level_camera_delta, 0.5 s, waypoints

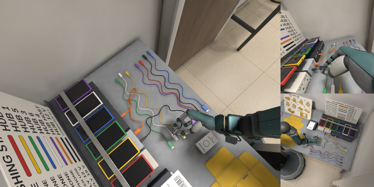R 113 586 42, -71 53 -46, -50 8 86, 1, tips 15 35 124, 16 57 126, 7 44 64. Base. Camera 719, -5 95 31, 100 5 0

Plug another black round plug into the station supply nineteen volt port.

R499501500500500500499t500508498i501494498m500500500 B473500499
